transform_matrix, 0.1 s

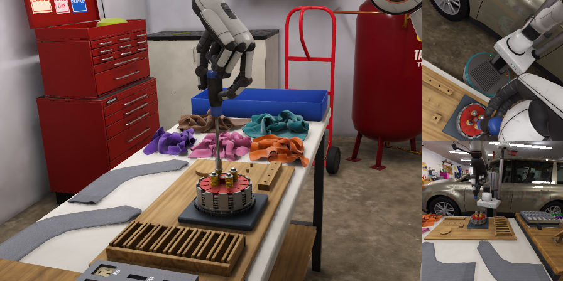R 649 135 303, 32 10 -94, -91 -23 -34, 35, tips 22 37 177, 34 94 178, 8 93 178, -14 61 79, -31 60 72. Base. Camera 11 933 506, 61 -74 -30, -78 -63 -4
matrix: 0.253 -0.912 0.322 0.649 -0.967 -0.233 0.101 0.135 -0.017 -0.337 -0.941 0.303; gripper: 0.035; thumb: 0.022 0.037 0.177; index: 0.034 0.094 0.178; middle: 0.008 0.093 0.178; ring: -0.014 0.061 0.079; little: -0.031 0.060 0.072
base: 0.000 0.000 0.000

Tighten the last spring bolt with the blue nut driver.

matrix: 0.645 -0.722 0.252 0.648 -0.764 -0.607 0.218 0.134 -0.004 -0.333 -0.943 0.303; gripper: 0.036; thumb: 0.022 0.038 0.177; index: 0.034 0.095 0.178; middle: 0.008 0.094 0.178; ring: -0.014 0.060 0.082; little: -0.031 0.059 0.073
